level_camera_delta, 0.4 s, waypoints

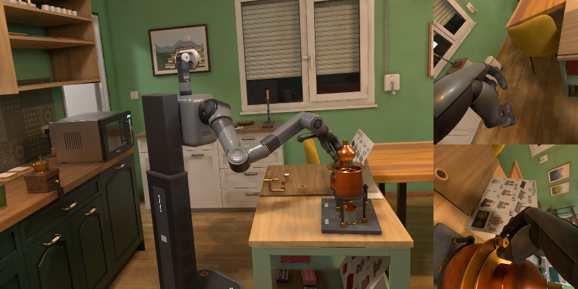R 501 456 1772, 43 88 -20, 43 0 90, 20, tips 17 28 124, 25 65 125, 6 66 124, -13 40 67. L -42 407 2619, 0 100 0, -81 0 -59, 17, tips 17 -23 108, 26 -69 109, 6 -44 75, -13 -40 67. Base. Camera 1464, -2 20 98, 100 8 0

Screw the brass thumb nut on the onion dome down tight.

R505497505497578498482t501516495i499491498m500493498r500500496 L500500500500500500500t500501500i500500500m500500500r500500499 B500500500
